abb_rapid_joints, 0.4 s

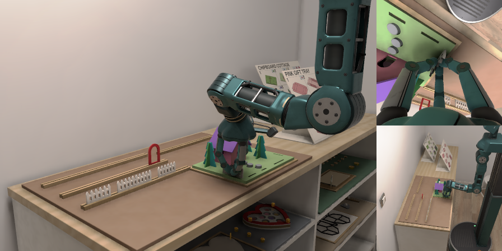R joints 7 -8 108 -43 -93 -91, 345 -112 844, 12 -6 -99, 14 99 -4, 1, tips 0 -12 153, 6 4 152, -6 4 151. Torso joints 766. Base. Camera -107 744 1193, 56 -80 -23, -82 -57 -1
MoveAbsJ [6.5,-8.1,108.3,-42.7,-93.1,-91.4], vmax, fine, tool0;
g_MoveTo 1.2;
Set_thumb [0.0,-11.9,153.2];
Set_index [6.4,3.7,152.0];
Set_middle [-6.3,3.6,151.1];
Set_torso [765.8];
Set_base [0.0,0.0,0.0];

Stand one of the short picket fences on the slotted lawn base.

MoveAbsJ [6.6,-8.0,108.0,-42.6,-93.2,-91.5], vmax, fine, tool0;
g_MoveTo 7.3;
Set_thumb [0.0,-15.8,152.6];
Set_index [9.3,5.2,152.2];
Set_middle [-9.4,5.3,151.3];
